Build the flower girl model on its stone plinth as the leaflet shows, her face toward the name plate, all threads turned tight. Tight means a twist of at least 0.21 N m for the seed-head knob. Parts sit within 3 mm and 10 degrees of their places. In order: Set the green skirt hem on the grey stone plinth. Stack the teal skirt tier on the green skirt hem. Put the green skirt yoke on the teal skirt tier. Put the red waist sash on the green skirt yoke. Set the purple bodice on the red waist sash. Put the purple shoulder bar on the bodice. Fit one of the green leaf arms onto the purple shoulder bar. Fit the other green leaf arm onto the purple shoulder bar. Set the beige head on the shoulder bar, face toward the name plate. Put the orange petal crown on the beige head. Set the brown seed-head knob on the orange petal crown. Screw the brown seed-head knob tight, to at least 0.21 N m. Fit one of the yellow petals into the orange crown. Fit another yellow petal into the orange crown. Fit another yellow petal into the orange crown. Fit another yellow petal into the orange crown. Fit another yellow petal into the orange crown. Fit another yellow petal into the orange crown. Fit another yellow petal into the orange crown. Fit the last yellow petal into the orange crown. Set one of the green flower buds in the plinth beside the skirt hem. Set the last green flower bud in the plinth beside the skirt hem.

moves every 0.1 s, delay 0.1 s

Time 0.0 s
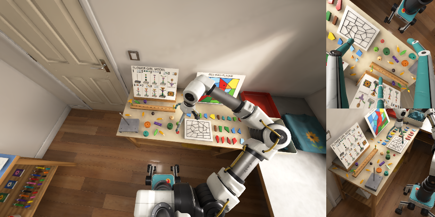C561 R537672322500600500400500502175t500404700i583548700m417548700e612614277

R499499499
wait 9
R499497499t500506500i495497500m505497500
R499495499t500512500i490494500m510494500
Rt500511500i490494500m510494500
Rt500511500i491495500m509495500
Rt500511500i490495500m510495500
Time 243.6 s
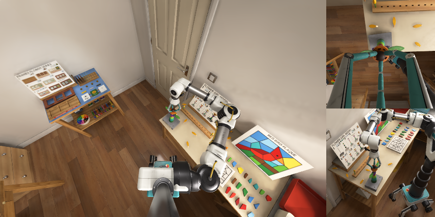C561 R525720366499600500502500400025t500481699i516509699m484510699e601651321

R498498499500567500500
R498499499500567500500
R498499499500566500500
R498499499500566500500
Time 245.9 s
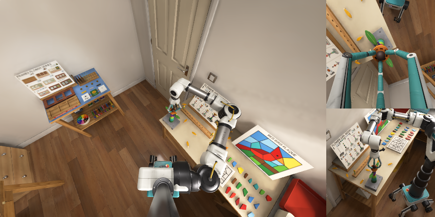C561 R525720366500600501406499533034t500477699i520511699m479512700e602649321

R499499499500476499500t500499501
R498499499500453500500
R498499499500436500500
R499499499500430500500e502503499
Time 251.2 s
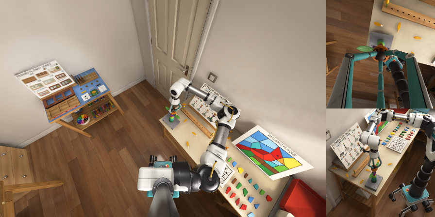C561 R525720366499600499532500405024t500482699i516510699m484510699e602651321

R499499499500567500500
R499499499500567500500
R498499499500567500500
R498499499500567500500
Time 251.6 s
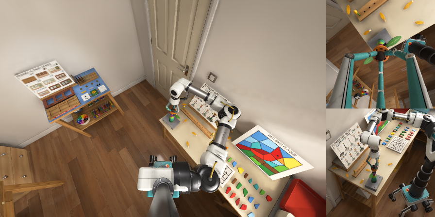C561 R525720366499600500452500412024t500482699i516510699m484510699e602650320

R499499499500567500500
R499499499500566500500
R498499499500566500500e499496500
R498499499500563500500
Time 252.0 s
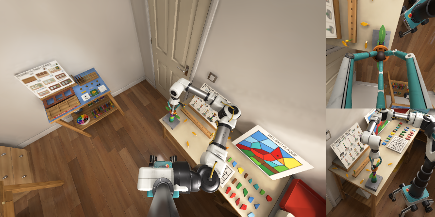C561 R525720366500600501403500476024t500482699i516510699m484510699e602649320

R499499499500544500500
R499499499500522500500
R499498499500507500500
hold
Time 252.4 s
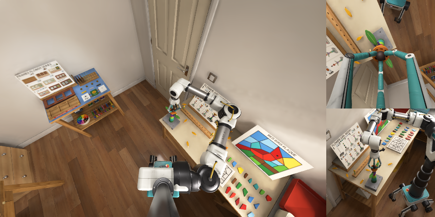C561 R525721366500600501406500533024t500482699i516509699m484510699e601649321

hold
Rt500506499i493498498m506494498
Rt500502499i498499499m502498499
Rt500499500i501500500m499500500
Rt500499500i501500500m499501500
Rt500498500i502501500m498501500
Rt500498500i502501500m498501500
Rt500496500i503502500m497502500
Rm497501500
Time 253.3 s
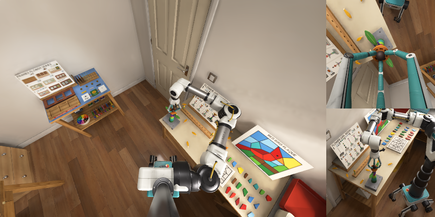C561 R525720366500600501406500534030t500479700i519511699m482511699e601649321

hold
Rt500499500
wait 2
R499499499500496500500
R499499499500476500500
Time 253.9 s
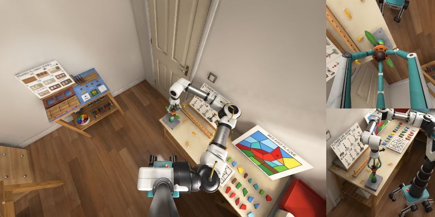C561 R525720366500600501406500534036t500475700i521512699m479512700e601649321

R499499499500452500500
R499499498500436500500
R499499498500430500500i501500500
R499499499500429500500
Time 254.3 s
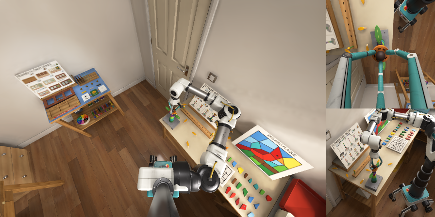C561 R525720366499600501403500477036t500475700i521512699m479512700e602650321

R499499499501428500500e502501500
R499499499501428500500
R499499499501428500500
R498499499500428500500
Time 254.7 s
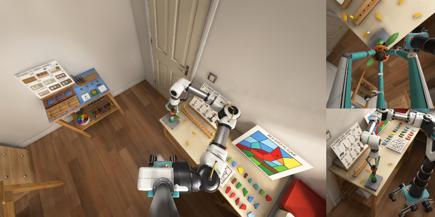C561 R525721366499600500456500410037t500475700i522512699m479512700e602650321

R499499499500428500500
R499499499500428500500
R499498499501429500500
R498498499501429500500e500501500
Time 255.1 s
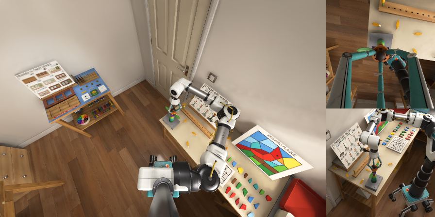C561 R525721366499600499542500409037t500475700i522512699m479512700e602652321

R498499499501428500500
R498499499500428500500
R499499499500428500500
R499499499500428500500
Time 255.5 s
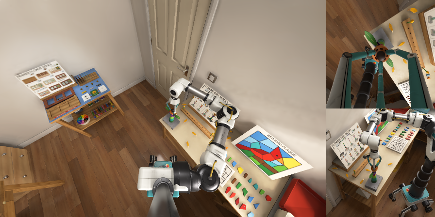C561 R525721366500600499597500475037t500475700i522512699m479512700e601653321

R499499498501428500500
R499499498500428500500
R499498499500429500500
R499499499500429500500e500498500
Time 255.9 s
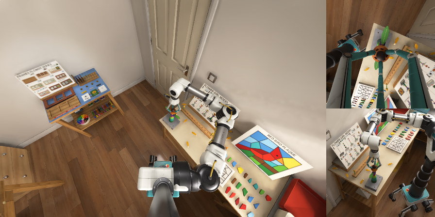C561 R525721366501600499580500559037t500475700i522512699m479512700e601653321

R498499499500428500500
R498499499500428500500
R499498498500428500500
R499499499500428500500
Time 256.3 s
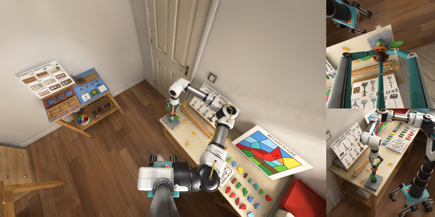C561 R525721366501600500505500600037t500475700i522512699m479512700e601653322

R499499499500432500500
R499499499500453500500
R499499499500476500500
hold
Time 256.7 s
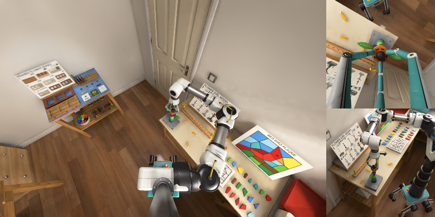C561 R525721366501600500438500578037t500475700i522512699m479512700e601654321

hold
hold
Rt500503500i498499500m502498500
Rt500506500i496498500m504497500
Ri496498500m504497500
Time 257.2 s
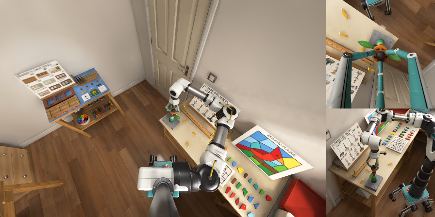C561 R525721366501600500435500576033t500477700i521512699m480511700e601654321

Rt500505500i496498500m505498500
R499498499t500502500i499500500m502499500
Rt500507497i492496497m508495497
Rt500513495i485491494m515491494
Rt500516494i482489493m519489492
R499498499501504500500t500515495
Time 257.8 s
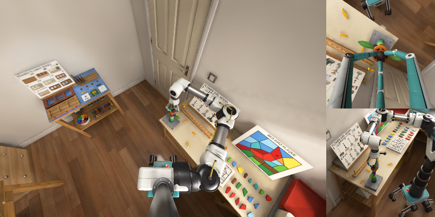C561 R525721366501600500435500576024t500482699i516509699m484509699e601654321

R498498499500523500500i483491494
R498498499500545500500e500498500
R498498499500560500500i482492494m517488493
R498498499500565500500
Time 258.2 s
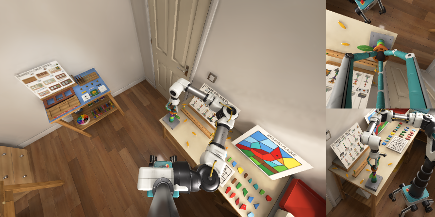C561 R525721366501600500465500594023t500482699i517508699m485509699e601653321

R499498499500566500500
R499498499500566500500
R499498499500566499500e500498500
R499498499500567499500
